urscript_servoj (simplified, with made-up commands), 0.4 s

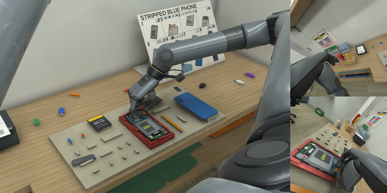R joints 9 76 -30 105 94 -43 -41, 500 -348 41, 0 -1 -100, 61 80 -1, 0, tips 17 34 107, 25 57 109, 6 44 67, -13 42 60. L joints 59 75 -25 130 75 -98 61, 517 194 446, 0 0 -100, -100 0 0, 96, tips 17 13 122, 29 -106 123, 6 -107 125, -18 -107 121. Torso joints 738. Base. Camera 125 413 662, 36 -76 -55, -90 -43 1
right: servoj([0.1649, 1.3216, -0.5249, 1.8263, 1.6421, -0.7538, -0.7106])
right: rq_move(255)
right: set_thumb([0.017, 0.034, 0.107])
right: set_index([0.025, 0.057, 0.109])
right: set_middle([0.006, 0.044, 0.067])
right: set_ring([-0.013, 0.042, 0.060])
left: servoj([1.0359, 1.3009, -0.4298, 2.2648, 1.3077, -1.7163, 1.0714])
left: rq_move(0)
left: set_thumb([0.017, 0.013, 0.122])
left: set_index([0.029, -0.106, 0.123])
left: set_middle([0.006, -0.107, 0.125])
left: set_ring([-0.018, -0.107, 0.121])
set_torso([0.738])
set_base([0.000, 0.000, 0.0000])

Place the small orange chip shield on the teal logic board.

right: servoj([0.1578, 1.3224, -0.5239, 1.8280, 1.6399, -0.7472, -0.7113])
right: set_thumb([0.018, 0.036, 0.106])
right: set_index([0.025, 0.055, 0.108])
right: set_middle([0.006, 0.044, 0.068])
left: servoj([1.0359, 1.3013, -0.4286, 2.2661, 1.3087, -1.7169, 1.0722])
set_base([0.000, 0.000, -0.0001])
